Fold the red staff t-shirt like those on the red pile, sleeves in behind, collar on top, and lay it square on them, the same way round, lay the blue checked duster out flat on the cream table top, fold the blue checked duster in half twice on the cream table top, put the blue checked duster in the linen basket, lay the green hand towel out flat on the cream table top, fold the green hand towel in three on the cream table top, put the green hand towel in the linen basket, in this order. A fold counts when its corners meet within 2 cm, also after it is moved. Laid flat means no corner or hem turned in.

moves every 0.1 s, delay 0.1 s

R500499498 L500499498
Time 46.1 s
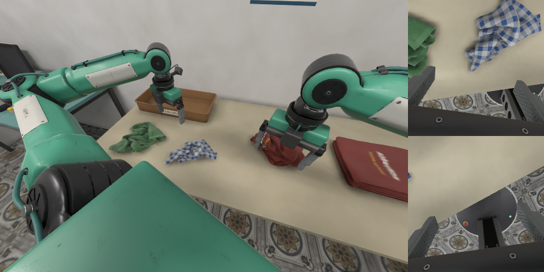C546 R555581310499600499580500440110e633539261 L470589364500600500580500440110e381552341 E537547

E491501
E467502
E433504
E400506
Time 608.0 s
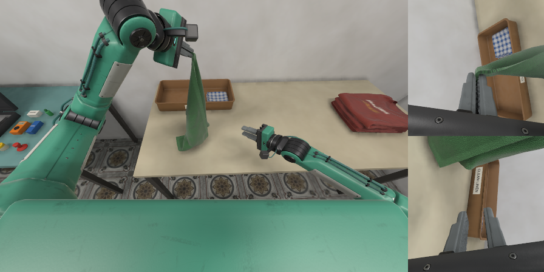C555 R548626350434534567476406524023e652605250 L493551370541557571471582451003e404584328 E500555

hold
hold
hold
hold
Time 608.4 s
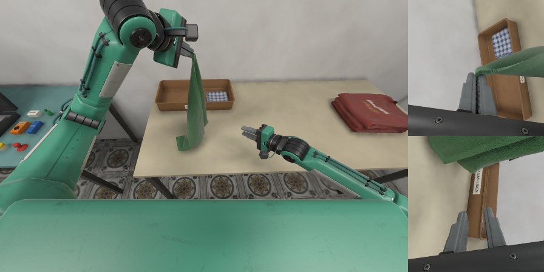C555 R547626350434534567476406524023e652605250 L493551370541557571471582451003e404584328 E500555

hold
hold
hold
hold
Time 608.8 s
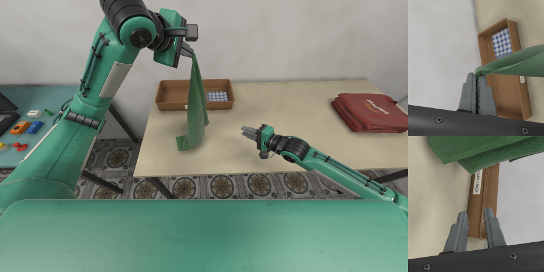C555 R547626350434534567476406524023e652605250 L493551370541557571471582451003e404584328 E500555

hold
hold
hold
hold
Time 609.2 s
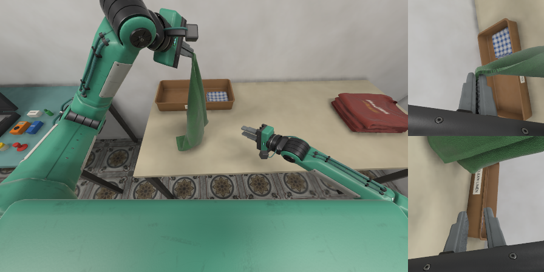C555 R547626350434534567476406524023e652605250 L493551370541557571471582451003e404584328 E500555

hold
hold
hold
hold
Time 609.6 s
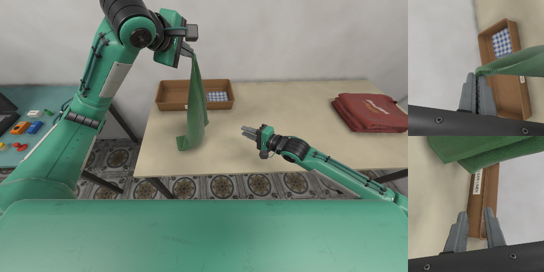C555 R547626350434534567476406524023e652605250 L493551370541557571471582451003e404584328 E500555

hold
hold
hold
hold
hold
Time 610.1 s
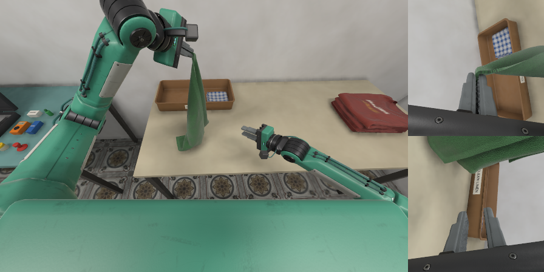C555 R547626350434534567476406524023e652605250 L493551370541557571471582451003e404584328 E500555

R499495499e499497502 L499495499e501498500
R499488499e499490502 L499488499e501491500
R499481499e499483502 L499481498e501483500
R499476498e500479502 L499476498e501478501
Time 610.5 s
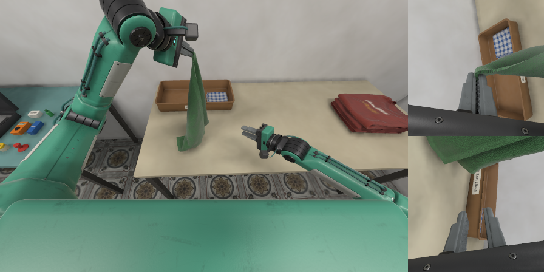C555 R547626350434534567476406524023e652605250 L493551371541557571471582451003e404585328 E500555

R499474498e501478503 L499474498e501477501
R499477499e500479503 L498477499e500479501
R499480499e499481502 L498479499e500481500
R499480499e499481501 L499480499e500481500
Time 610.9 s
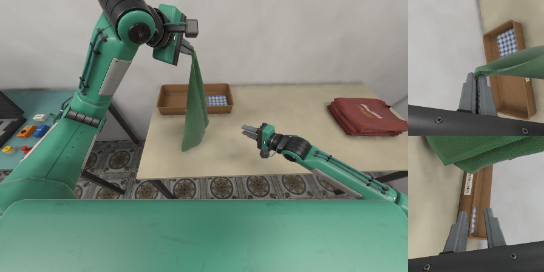C555 R547624350434534567476406524023e652604250 L493549370541557571471582451003e405583329 E500555

R499480499e499480501 L499480498e500481500
R499479499e500479502 L499478498e500480499
R499477498e500479502 L499477498e500479500
R499478498e500480501 L499479499e500480500
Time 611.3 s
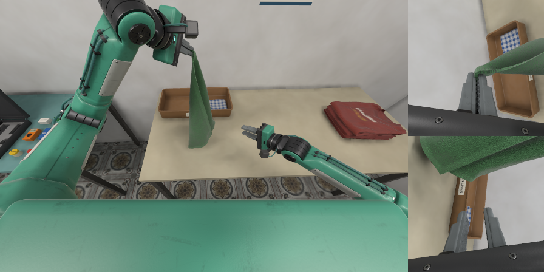C555 R547625350434534567476406524023e652604250 L493550370541557571471582451003e405584328 E500555

R499480499e499481501 L498480499e499481499
R499483499e498481501 L498483499e499483498
R499489499e498486500 L499488498e499488498
Re499494501
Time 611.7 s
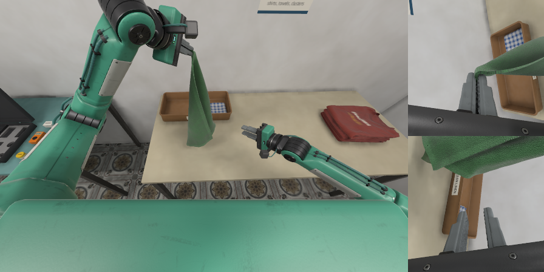C555 R547625350434534567476406524023e652604250 L493550370541557571471582450003e404584328 E500555

hold
hold
L499498499
hold
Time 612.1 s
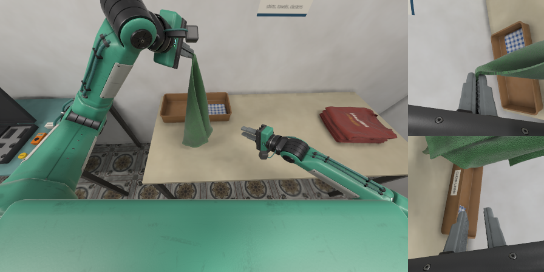C555 R547627350434534567476406524023e652605250 L493552370541557571471582451003e404585328 E500555

R499498498499500501500 L498499498499500500500
R500498498498500502500 L498499498496497499500
R501497499496501504500 L499499499493494498500
R502497499494502507500 L499499499490492497500e504488506
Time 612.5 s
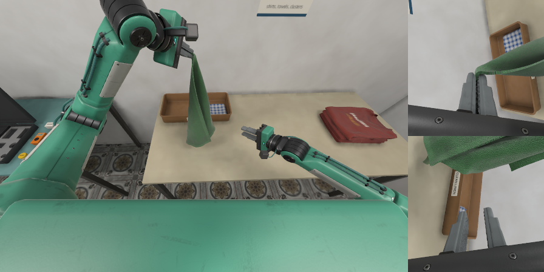C555 R547626350433534566477406526023e652604250 L493552370540559570473581448003e405585328 E500555

R502496499493502508500 L499500498488490496500e500481506
R502496498492503509500 L498500497486489495500e498478505
R502496498492503509500e501498499 L498499497486489495500e499478505
R501497498492502509500e501498499 L498499498486489495500e499479505
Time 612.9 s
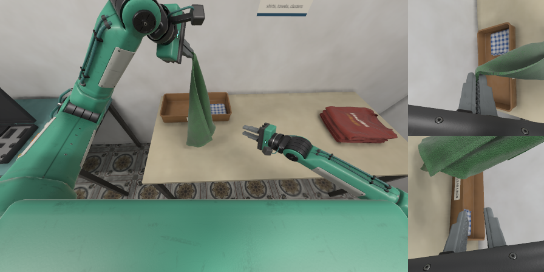C555 R549625350432533565489407536023e653602249 L493552370534569564485571431003e406578331 E500555

R501496498492502509500 L499500498486489495500e498480503
R502496499492503509500 L499500498486490495500e497480502
R501497498493503509500 L498500497486489495500e498481502
R500498498494502508500 L498499498488487495500e498482502
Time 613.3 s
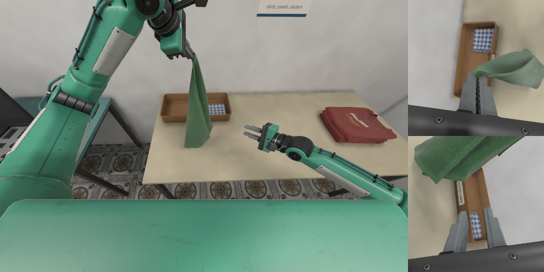C555 R550624350430532564503412547023e654601248 L493553370530579554502556417003e405569332 E500555

R499498498494502506500e502496504 L499498498491486494500e496483500
R499498499494502506500 L499498499492485493500e494485499
R499498499494502506500 L498499499492485493500e493484498
R499499498494502506500e499501501 L498499498492485493500e494484498
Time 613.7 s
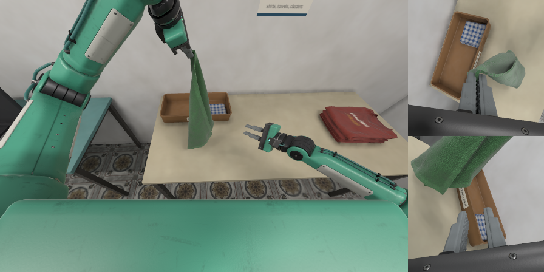C555 R550624350429530563514418555023e655599249 L492552370527584547524541412003e403561332 E500555

R499499498495501506500 L498499498492485493500e495483499
R499499499495501507500 L499499498492485493500e496484498
R499498500495502506500 L499498499493485493500e497483498
R499499499494502506500 L499499499492485494500e497484498
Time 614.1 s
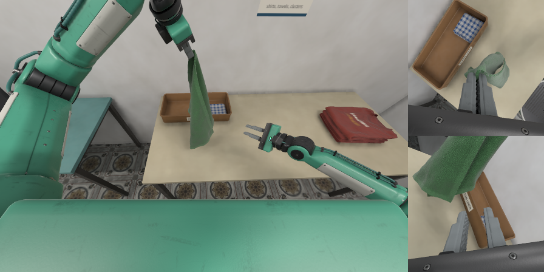C555 R550623350427528562523425561023e655598249 L492552370525587542547527416003e401553331 E500555

R498499498494502506500 L498498498492485493500e498485498
R499499498495502506500 L498498498492485493500
R499499498495502506500 L499499498492485493500
R499499499494502506500 L499499498493484493500
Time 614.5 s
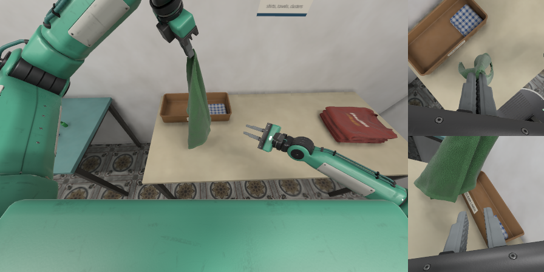C555 R550623350426527562532433567023e655599249 L492552370524590537567512427003e400548331 E500555

R498499499494502507500 L499499499493484494500
R498499499494501506500 L499499499493485493500
R499499498494501506500 L499499498494485493500
R499498499495501506500 L498499498494484493500
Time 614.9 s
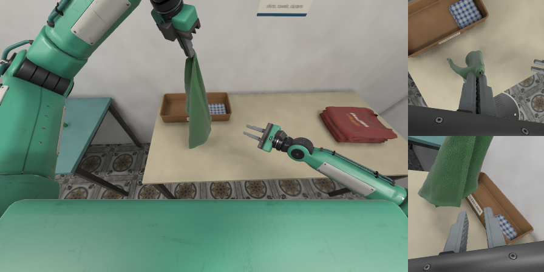C555 R550624350425525562539443572023e655598249 L493552370525591533583497444003e401549331 E500555

R499499498494502506500e499502501 L498499498494484493500e499501500
R499498499494502506500 L499499498493484493500
R498499498494501506500 L499499498493485493500
R499499499494501506500 L499499499494485492500
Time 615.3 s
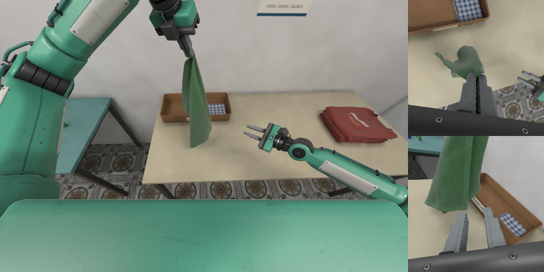C555 R550623350425524561546453575023e656597249 L492552370527591530593484466003e401550331 E500555

R499499499494501506500 L499499499494484492500
R498499499495501506500 L498499498494484493500
R498499498495501506500 L499499498494484493500
R498498498494502506500 L499499499494485493500
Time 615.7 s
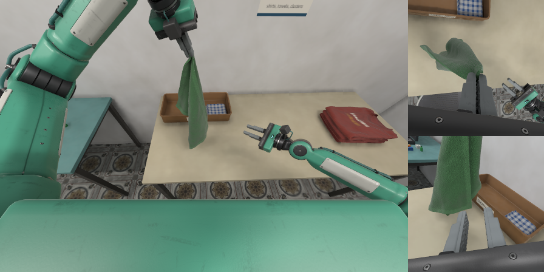C555 R550623350423522560551464578023e656597249 L492552370530591528595472491003e401552331 E500555

R499498499494502506500 L499499499493485493500
R498499499495501505500 L499499499493485492500
R498500498495500504500 L500499498492486492500
R497499499496500503500 L500499498492486491500
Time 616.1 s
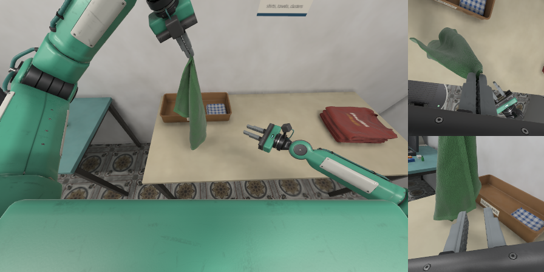C555 R550623350423521560556476580023e655598249 L493552370534590526591462516003e400554331 E500555

R497499499496500503500 L500499498492486491500
R497499499496500503500 L500499498491486491500
R497499499496500503500 L501499499491487491500
R497498499496500503500 L501499499492487491500e496506498
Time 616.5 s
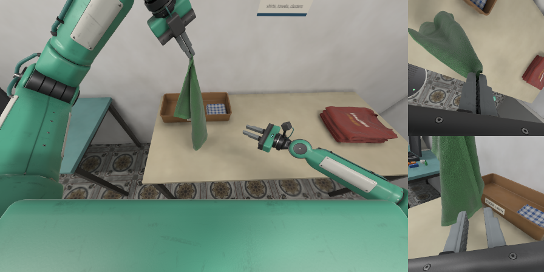C555 R549624350422521559556484581023e655599249 L493552369540589522580454539003e400557331 E500555

R497498499496500503500 L501499498492486491500
R497499498496500503500 L500499498492486491500
R498500498495500503500 L500499499492487492500
R498499499496500503500 L501499499492487492500
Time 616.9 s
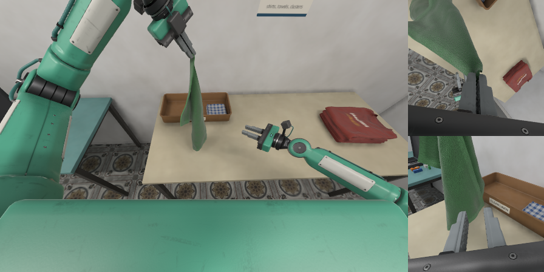C555 R548624350421521557557491582023e654600249 L494553369547586520566451558003e398560330 E500555

R498499499497500503500 L501499499493488492500
R498499499497500502500 L500499499494491494500
R498499499498500501500 L499498499496494496500
L499498498498497498500
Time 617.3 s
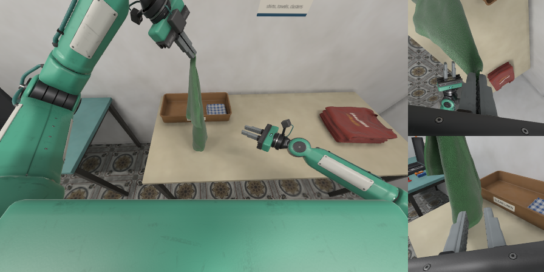C555 R548624349420521556557499582023e654601250 L495553370553583519547453575003e397563329 E500555

L499499498
hold
hold
hold
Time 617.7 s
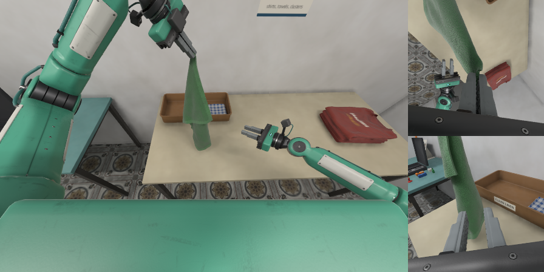C555 R548624350420521556557500582023e654601250 L495553370554582519544453577003e397563329 E500555

hold
hold
L498499498
hold
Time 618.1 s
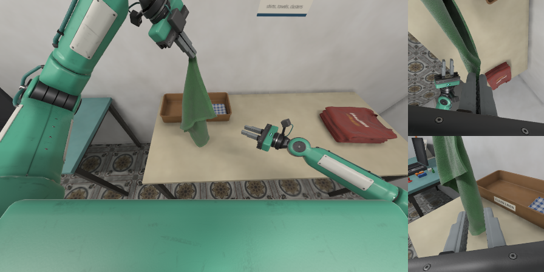C555 R548624350420521556557500582023e654601250 L495553370554582519544453577003e397563329 E500555

hold
L499499498
hold
hold
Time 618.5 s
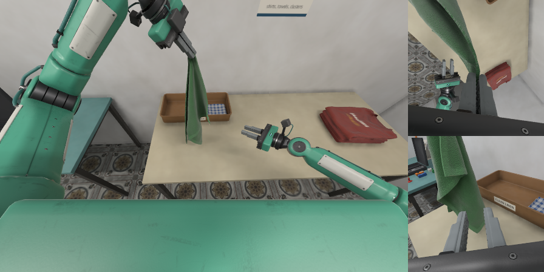C555 R548624350420521556557500582023e654601250 L495553370554582519544453577003e397563329 E500555

hold
hold
hold
hold
